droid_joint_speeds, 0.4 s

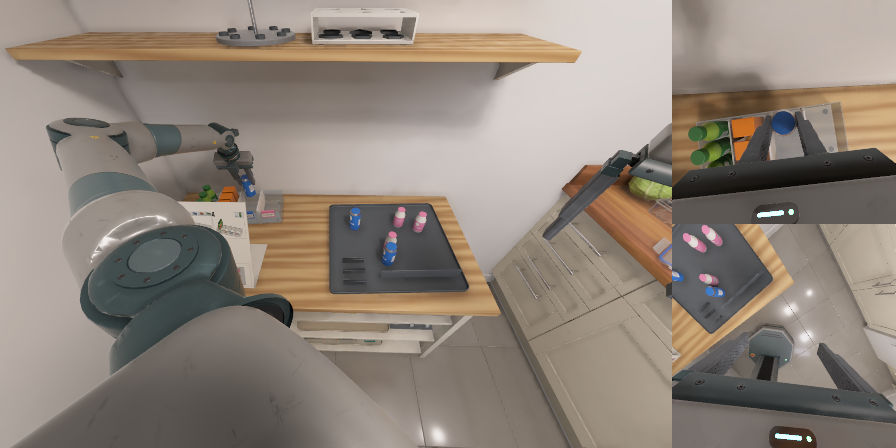R joints 120 28 -97 108 -63 89 -102, 515 -86 456, 0 0 -100, 0 -100 0, 128. L joints 83 95 -105 74 -94 51 33, 397 890 139, 22 26 -94, 76 -65 0, 42. Torso joints 816. Base. Head 45 47. Camera 111 60 721, 48 48 -73, 71 -71 0

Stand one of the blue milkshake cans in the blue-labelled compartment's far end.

[0.00, 0.00, 0.00, 0.01, 0.00, 0.00, 0.00, 0.00, -0.18, -0.12, -0.14, -0.12, 0.14, -0.30, 0.00, 0.75, 0.000, 0.000, 0.000, 0.000, 0.00, 0.00]
